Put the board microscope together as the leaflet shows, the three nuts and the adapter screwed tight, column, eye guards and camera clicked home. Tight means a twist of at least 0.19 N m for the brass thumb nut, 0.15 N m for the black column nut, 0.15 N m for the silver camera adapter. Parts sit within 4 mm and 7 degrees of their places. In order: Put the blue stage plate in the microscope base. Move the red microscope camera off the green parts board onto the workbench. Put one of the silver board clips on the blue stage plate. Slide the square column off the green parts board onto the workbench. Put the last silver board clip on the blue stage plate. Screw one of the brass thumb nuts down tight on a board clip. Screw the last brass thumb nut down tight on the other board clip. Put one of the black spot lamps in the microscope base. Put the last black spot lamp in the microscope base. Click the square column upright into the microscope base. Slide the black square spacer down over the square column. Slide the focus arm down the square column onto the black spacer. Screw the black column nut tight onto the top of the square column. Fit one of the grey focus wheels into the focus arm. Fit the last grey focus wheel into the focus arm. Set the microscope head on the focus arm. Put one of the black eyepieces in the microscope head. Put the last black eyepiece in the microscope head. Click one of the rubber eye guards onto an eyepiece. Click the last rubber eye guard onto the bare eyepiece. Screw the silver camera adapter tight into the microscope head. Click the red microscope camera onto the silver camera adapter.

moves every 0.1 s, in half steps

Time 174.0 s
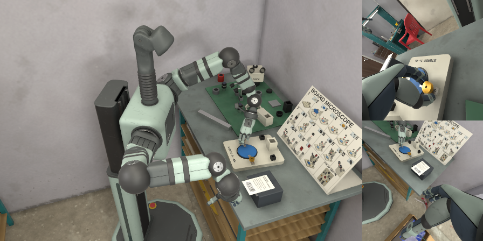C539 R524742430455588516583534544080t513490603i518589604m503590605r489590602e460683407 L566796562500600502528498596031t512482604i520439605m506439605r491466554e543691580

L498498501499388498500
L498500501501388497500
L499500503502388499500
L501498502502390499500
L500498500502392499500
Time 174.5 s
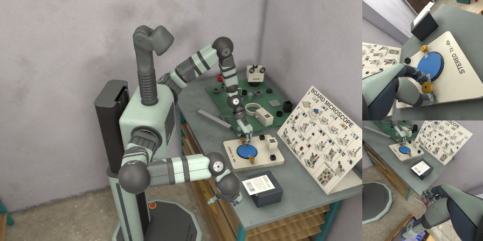C539 R524742430455588515583534544080t513490603i518589604m503590605r489590602e460683407 L565796562498600501438498578031t512482605i520439605m506439605r491466555e537682586

L498500501502396499500e492480463
L498500501501410497500e494486475
L501498502501424497500e498494475
L501498504501432497500e503498449
L501498502502432499500
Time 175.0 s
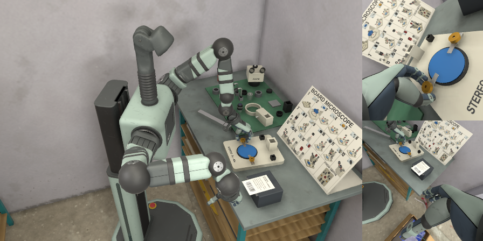C539 R524742430455588515583535544080t513490603i518589604m503590605r489590602e460683407 L565796562498600500400498509031t512482605i520439605m506439605r491466555e536679577

L502498499502432499500
L502498499502432499500
L499500503500426500500
L499500504500408500500
L499500503502394499500
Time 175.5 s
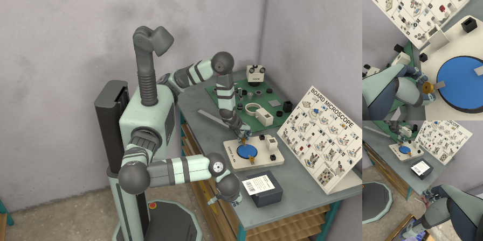C539 R524742430455588516583534544080t513490603i518589604m503590605r489590602e460683407 L565796562498600498418497442031t512482605i520439605m506439605r491466555e533681552

L498500501502388499500
L498500501502386499500
L498500501502386499500
L499500503500390500500
L499500503500406500500
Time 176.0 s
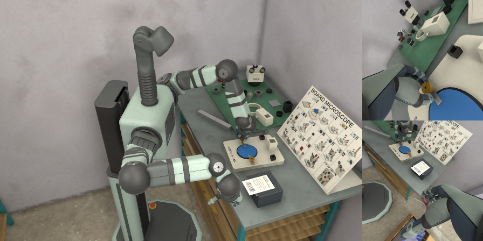C539 R524742430455588515583534544080t513490603i518589604m503590605r489590602e460683407 L566796561501600498519498402031t512482605i520439605m506439605r491466555e538689550

L497500503500430500500
L496498501500464500500
L496498501500490500500
hold
L499500503
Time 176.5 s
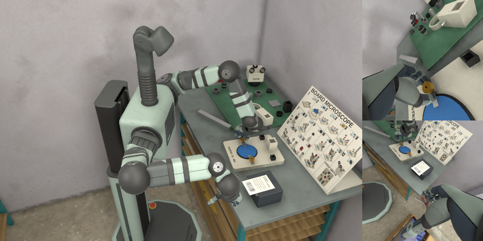C539 R524742430455588516583534544080t513490603i518589604m503590605r489590602e460683407 L565795561501600499542498409031t512482605i520439605m506439605r491466555e541692553

Lt500497500i500502500m500502500
Lt500494500i500505500m500505500
L498500501503502501500t500494500
Lt500494500i500505500m500505500
L498498501502502499500t500500499i500505500m500505500
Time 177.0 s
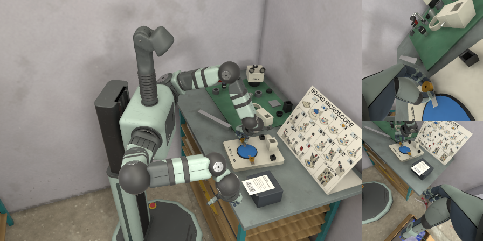C539 R524742430455588516583534544080t513490603i518589604m503590605r489590602e460683407 L565796561501600500541500409021t513477605i520444605m506443606r491466555e540692552

L499498503500504500500i500503500m499500500
L499500503t501489497i499504499m500504498r500500499
Lt502479494i498507497m500508496r500500497
L499500503499508498500t503474491i498511496m500511495
L499498503499528498500t502476491
